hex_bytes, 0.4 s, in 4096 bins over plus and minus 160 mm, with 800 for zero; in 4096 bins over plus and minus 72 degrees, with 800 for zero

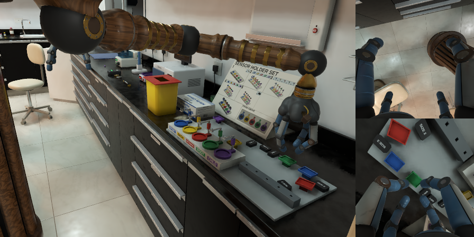R 407 418 788, -2 100 2, -50 -2 87, 46, tips 0 -33 179, 33 0 179, 0 33 179, -33 0 179. L -485 242 1184, 0 100 0, 90 0 -45, 195, tips 0 110 179, 110 0 179, 0 -110 179, -110 0 179. Base. Camera 506, 1 39 92, 100 -4 0

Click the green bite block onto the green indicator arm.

8337C785A800800800C32800800800800800800800800800800800800800800800800800800000800800800800800800800800800800800800800800800
